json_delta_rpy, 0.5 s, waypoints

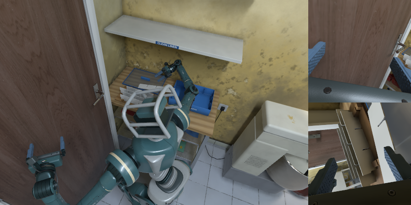R 461 -514 128, 35 80 -48, 3 -52 -85, 80. L 326 395 344, 90 -44 -7, -44 -90 -5, 110. Base. Camera -272 398 1066, 44 -53 -73, -73 -68 5

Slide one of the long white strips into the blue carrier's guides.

{"right": {"position": {"x": -0.5, "y": 5.5, "z": -44.4}, "rotation": {"roll": 1.3, "pitch": 0.6, "yaw": -0.1}}, "left": {"position": {"x": -0.2, "y": -0.1, "z": 0.1}}, "base": {"forward": 0.1, "left": -0.1, "turn_left": 0.0}}
